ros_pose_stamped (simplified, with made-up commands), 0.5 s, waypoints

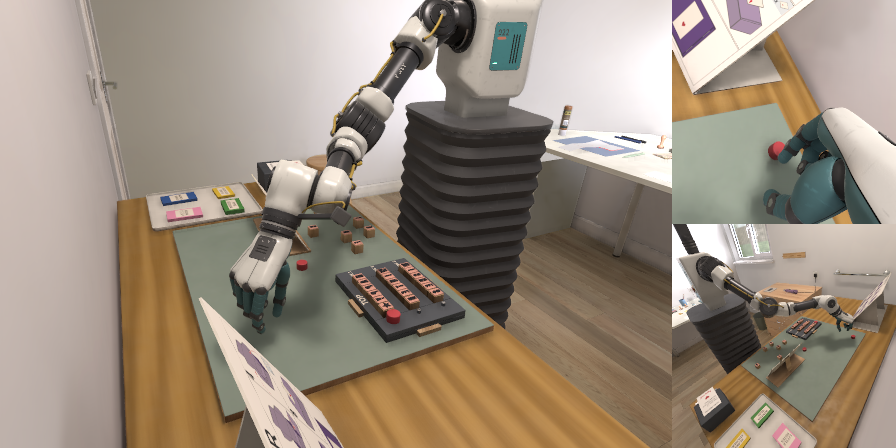R 479 -659 80, 0 0 -100, 74 -67 0, 18, tips 15 24 124, 16 70 126, 6 44 74, -10 40 66, -21 39 59. Base. Camera 1063 -714 534, -86 25 -44, 27 96 2
pose: {position: {x: 0.4789, y: -0.6595, z: 0.0795}, orientation: {x: 0.915, y: 0.404, z: -0.001, w: 0.000}}
gripper: {position: 0.0178}
thumb: {thumb_x: 0.0149, thumb_y: 0.0239, thumb_z: 0.1241}
index: {index_x: 0.0155, index_y: 0.0697, index_z: 0.1256}
middle: {middle_x: 0.0058, middle_y: 0.0438, middle_z: 0.0738}
ring: {ring_x: -0.0097, ring_y: 0.0399, ring_z: 0.0659}
little: {little_x: -0.0213, little_y: 0.0387, little_z: 0.0594}
base: {forward: 0.0000, left: 0.0000, turn_left: 0.000}

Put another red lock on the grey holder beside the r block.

pose: {position: {x: 0.4757, y: -0.6598, z: 0.0807}, orientation: {x: 0.915, y: 0.403, z: -0.001, w: 0.000}}
gripper: {position: 0.0172}
thumb: {thumb_x: 0.0150, thumb_y: 0.0238, thumb_z: 0.1241}
index: {index_x: 0.0154, index_y: 0.0679, index_z: 0.1257}
middle: {middle_x: 0.0067, middle_y: 0.0431, middle_z: 0.0732}
ring: {ring_x: -0.0098, ring_y: 0.0402, ring_z: 0.0653}
little: {little_x: -0.0207, little_y: 0.0386, little_z: 0.0595}
base: {forward: 0.0200, left: 0.0053, turn_left: -0.023}
